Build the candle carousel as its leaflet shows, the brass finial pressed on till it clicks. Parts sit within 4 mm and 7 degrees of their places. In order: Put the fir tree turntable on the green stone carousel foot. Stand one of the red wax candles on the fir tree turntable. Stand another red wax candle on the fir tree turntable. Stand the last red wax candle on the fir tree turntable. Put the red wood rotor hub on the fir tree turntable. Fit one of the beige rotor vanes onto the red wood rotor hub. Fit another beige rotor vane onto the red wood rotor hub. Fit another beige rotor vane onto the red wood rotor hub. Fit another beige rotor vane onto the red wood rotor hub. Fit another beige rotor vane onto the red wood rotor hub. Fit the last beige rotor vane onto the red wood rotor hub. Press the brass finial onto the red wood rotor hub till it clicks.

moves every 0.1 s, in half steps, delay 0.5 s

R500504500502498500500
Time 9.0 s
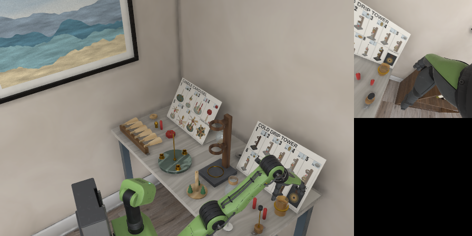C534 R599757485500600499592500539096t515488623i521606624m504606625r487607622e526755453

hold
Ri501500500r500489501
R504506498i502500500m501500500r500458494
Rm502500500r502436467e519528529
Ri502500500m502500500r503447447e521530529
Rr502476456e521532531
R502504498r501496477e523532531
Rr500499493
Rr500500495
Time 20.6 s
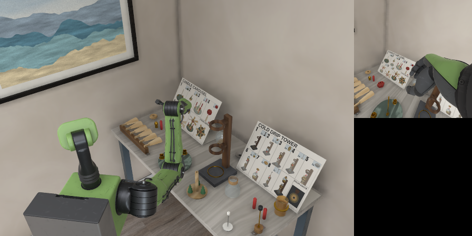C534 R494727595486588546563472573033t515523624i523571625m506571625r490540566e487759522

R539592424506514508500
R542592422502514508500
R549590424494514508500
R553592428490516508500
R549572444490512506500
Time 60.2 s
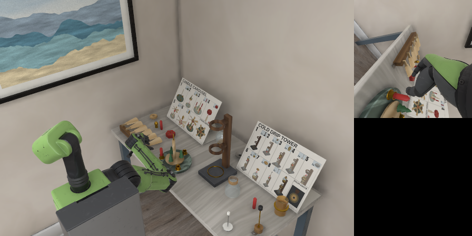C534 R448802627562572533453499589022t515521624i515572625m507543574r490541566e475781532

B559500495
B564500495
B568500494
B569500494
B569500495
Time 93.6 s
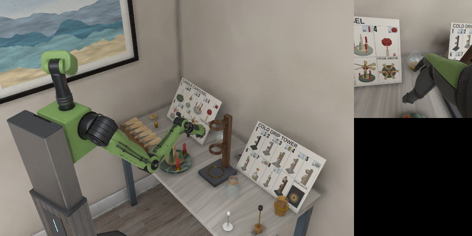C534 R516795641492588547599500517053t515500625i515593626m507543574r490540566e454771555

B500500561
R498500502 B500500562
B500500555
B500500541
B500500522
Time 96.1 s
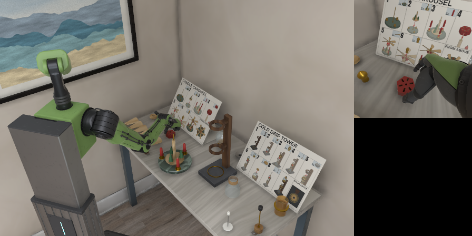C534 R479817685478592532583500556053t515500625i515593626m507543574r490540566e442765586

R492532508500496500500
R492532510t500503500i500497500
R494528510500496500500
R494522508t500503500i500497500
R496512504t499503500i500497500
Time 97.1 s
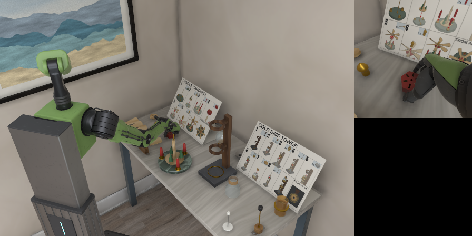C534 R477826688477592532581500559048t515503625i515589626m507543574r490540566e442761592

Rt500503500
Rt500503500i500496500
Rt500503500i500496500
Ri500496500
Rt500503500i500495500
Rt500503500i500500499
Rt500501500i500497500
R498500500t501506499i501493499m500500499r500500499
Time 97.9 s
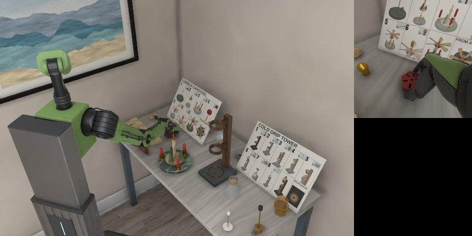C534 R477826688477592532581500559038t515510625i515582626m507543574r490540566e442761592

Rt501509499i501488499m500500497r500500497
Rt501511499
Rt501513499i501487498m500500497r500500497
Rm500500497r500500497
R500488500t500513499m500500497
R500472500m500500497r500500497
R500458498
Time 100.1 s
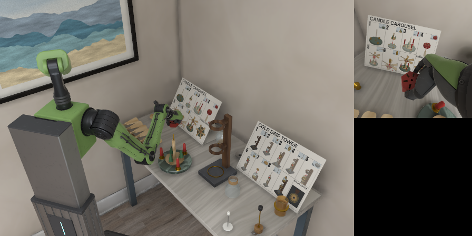C534 R485783659486592537592498539034t515511624i515577625m507544564r490542556e450773566

R490472406496528504500
R488490420494524504500
R491510444494516504500
R497532474496506502500
R502536494498498502500
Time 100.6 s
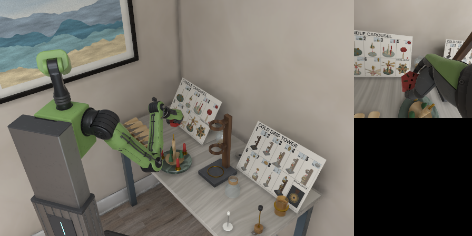C534 R486768635496591542599497516034t515511624i515577625m507544564r490542556e460772552

R502520502498498500500
R500504502
hold
hold
R500506500
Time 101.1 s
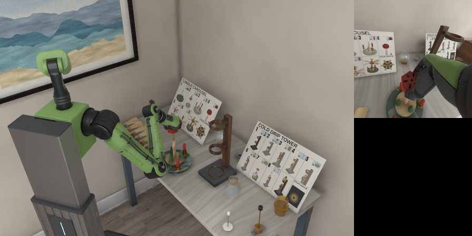C534 R484769620499592540600500502034t515511624i515577625m507544564r490542556e462772542

R500512500
R500516498500500500500
R500516500500498500500
R500522500
R498526500500496500500
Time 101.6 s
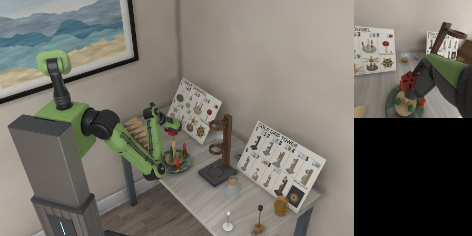C534 R484771620499592539600500503034t515511624i515577625m507544564r490542556e461773542

R498530500500496500500
R500530500500496500500
R500530500500496500500
R500526500500496500500
R498516500
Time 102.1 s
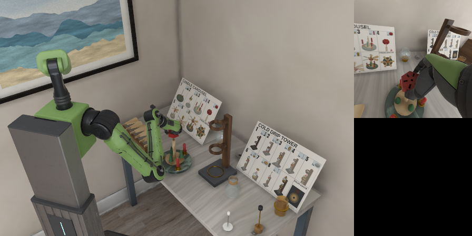C534 R484776620498592539600501504035t515511624i515577625m507544564r490542556e460774538

R498506500500498500500
hold
hold
Rt500506500i500494500
R500502500t500499500i500499500
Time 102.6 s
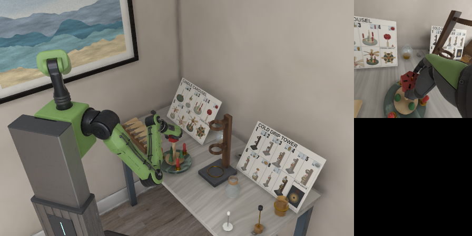C534 R484783620496592539600501508034t515511624i515577625m507544564r490542556e458774534

Rt500498500i500501500
Rt500497500i500502500
Rt500496500i500504500
Rt500493500i500510500m500499503r500499502
Ri500510500m500500506r500499505
Rm500499507r500498506
Rt500499500m500500506r500499506
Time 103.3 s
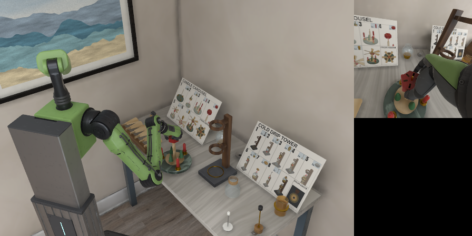C534 R484784620496592539600501508038t515510624i515580625m507544564r490542556e458775533

Rm499500505r500500505
Rr500500504
hold
R500488496500504500500m500500501
R501466486500510500500
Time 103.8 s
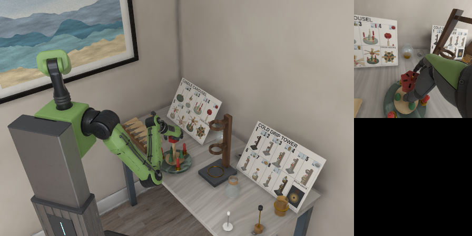C534 R484784620496592539600501508049t515503624i515590625m507543571r490540562e458775533

R501452476498514498500t500508500i500492500
R502452466496514496500t500511500i500488500
R502472456488506495500t500511500i500488500
R501504444477494489500t500510500i500488500
R499526442471482487500t500509500i500488500
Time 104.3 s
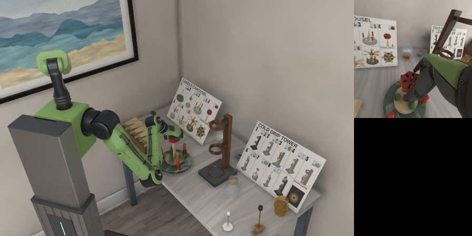C534 R484781619497592539600501505049t515503625i515590625m506543574r490540566e459774534

R498534446471476487500t500509500i500489500
R496534452471474489500t500509500i500494500
R494536456474474491500t500501499i500497499
R490534462476472491500t501505498i501492498m500500498r500500499
R488534464476470493500t500500499i500499500m500500501r500500501
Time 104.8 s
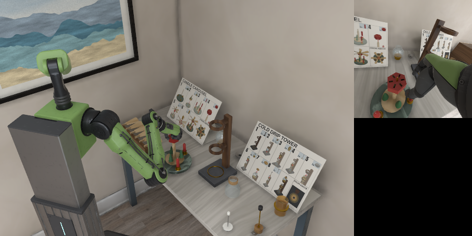C534 R485777606504597526600494506026t515518625i515573626m506543574r490540566e465770528

R488532466476470493500t500505500i500496500m500500499r500500499
R487532469478470495500t500508499i500495499m500500498r500500497
R483532473480468495500t500510498i501491497m500500497r500500497
R481532475480466497500t500498501i500502501m500500502r500500501
R481530479482466497500t500495502i499507502m500500502r500500503
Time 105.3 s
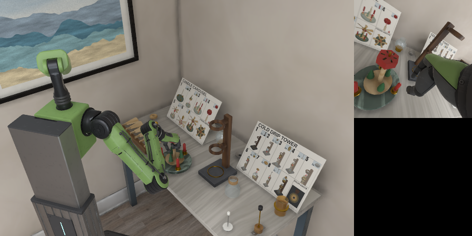C534 R483786594509599504594490533013t515526623i516563624m506543573r490540565e466766514

R479528481482466497500
R477528483484466497500m500501501
R475530485486464497500
R475530487486464499500
R474528491488464497500
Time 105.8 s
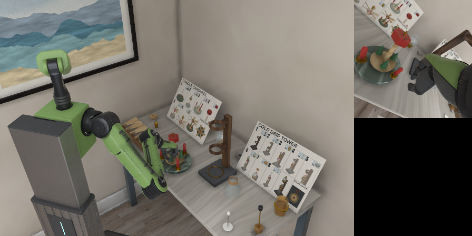C534 R480795586515598489580495560009t515529624i516563625m506543573r490540565e464762504

R472526497490464496500
R470526501492462496500
R470524505494462496500
R470522509496462494500
R469520517498462494500
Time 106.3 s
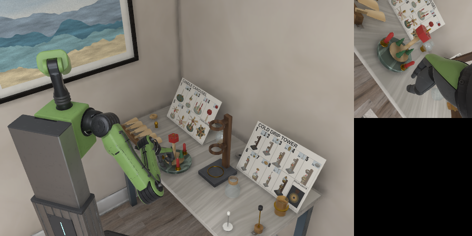C534 R474802582523595481556502583013t515527625i515566626m506544574r490540566e460762497

R467520526500464492500
R466516538502464490500
R464512548503464488500
R466506554507468488500
R470502551508474490500
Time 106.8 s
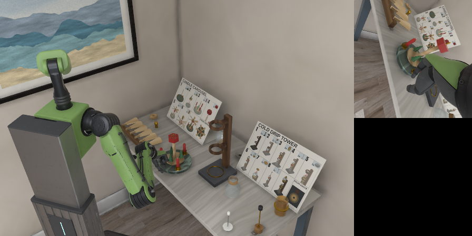C534 R467808584534593486524506597013t515527625i515566626m506544574r490540566e450766494

R478500537506482492500
R489500519
R496500504
hold
hold
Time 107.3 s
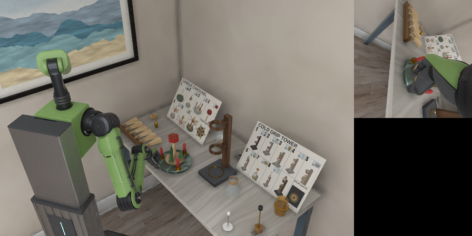C534 R459810597545589501495501600013t515527625i515566626m506544574r490540566e433776501

hold
B500500501
B500500509
B500500523
R500500502 B500500540
B500500554
R498500502 B500500564
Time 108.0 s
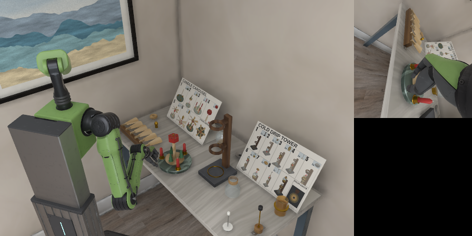C534 R458810599547588504491500600013t515527625i515566626m506544574r490540566e430777502

B500500570
B500500572
B500500569
B500500562
B500500551
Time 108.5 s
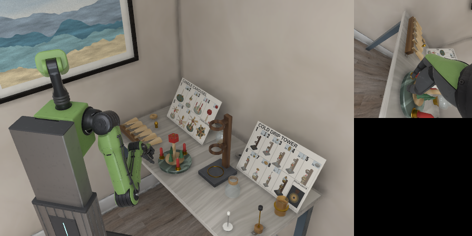C534 R449810610546588510479500598013t515527625i515566626m506544574r490540566e434777512

B500500537
B500500520
hold
R502500498
hold
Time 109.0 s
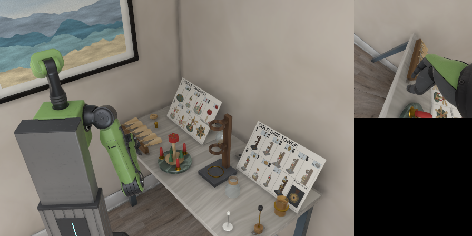C534 R428810627542588521456500590013t515527625i515566626m506544574r490540566e438777528

hold
hold
R511498518506494494500
R524498537509488486500
R535500554513486481500
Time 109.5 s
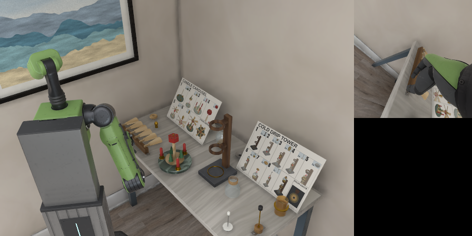C534 R423810630541588523451500587013t515527625i515566626m506544574r490540566e438777530

R541504560513486481500
R538508552511488483500
R532510539507492488500
R519506521504496492500
R506502508
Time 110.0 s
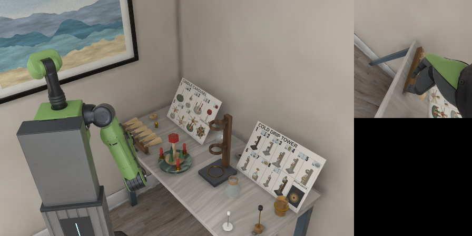C534 R427810635545584529446499584013t515527625i515566626m506544574r490540566e442777534

hold
hold
R506508508502500500500
R513518515
R515522517
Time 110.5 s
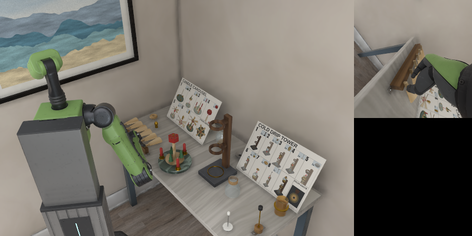C534 R435811646552576538440500580013t515527625i515566626m506544574r490540566e446776539

R515522515500502500500t500506500i500495500
R515520511t500507500i501494500
R512516507500502500500i501494500
R506508504t500506500i501494500
R502502502t500505500i500494500
